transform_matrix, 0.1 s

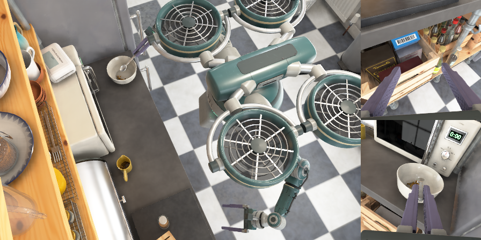R 295 -471 1021, 89 31 -33, 39 -90 21, 9. L 218 369 865, 66 -44 -61, -47 -88 13, 80. Camera 469 435 2260, -17 -37 -91, -92 40 1
right matrix: 0.234 0.387 0.892 0.295 0.312 -0.899 0.307 -0.471 0.921 0.207 -0.331 1.021; gripper: 0.009
left matrix: 0.593 -0.466 0.657 0.218 -0.200 -0.875 -0.440 0.369 0.780 0.129 -0.612 0.865; gripper: 0.080

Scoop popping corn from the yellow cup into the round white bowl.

right matrix: 0.242 0.449 0.860 0.300 0.457 -0.835 0.307 -0.469 0.856 0.319 -0.407 1.022; gripper: 0.000
left matrix: 0.593 -0.465 0.657 0.218 -0.200 -0.876 -0.440 0.369 0.780 0.129 -0.612 0.865
